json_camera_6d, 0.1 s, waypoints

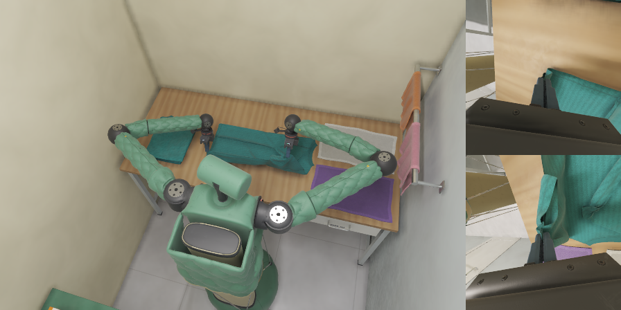R 314 -1 1961, -3 83 55, 29 -52 80, 4. L -161 -35 2175, -1 80 60, 29 -57 77, 3. Base. Camera 2698, -10 -53 -84
{"right": {"position": [0.314, -0.001, 1.961], "rotation": [-0.956, -0.184, 0.230, 0.293, -0.521, 0.802], "gripper": 0.004}, "left": {"position": [-0.161, -0.035, 2.175], "rotation": [-0.956, -0.183, 0.231, 0.294, -0.568, 0.769], "gripper": 0.003}, "base": [0.000, 0.000, 0.000]}

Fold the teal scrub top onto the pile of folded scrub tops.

{"right": {"position": [0.329, -0.038, 1.991], "rotation": [-0.956, -0.180, 0.231, 0.290, -0.478, 0.829], "gripper": 0.006}, "left": {"position": [-0.154, -0.048, 2.185], "rotation": [-0.956, -0.186, 0.226, 0.292, -0.560, 0.775], "gripper": 0.005}, "base": [0.000, 0.000, 0.000]}
